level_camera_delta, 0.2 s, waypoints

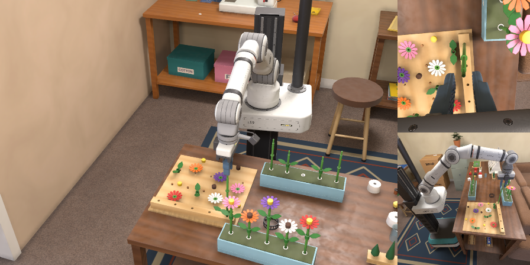R 68 1018 1216, 0 100 1, -33 1 -95, 21. Base. Camera 1279, -2 58 81, 100 3 0

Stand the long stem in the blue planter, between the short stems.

R501528500 B500500500
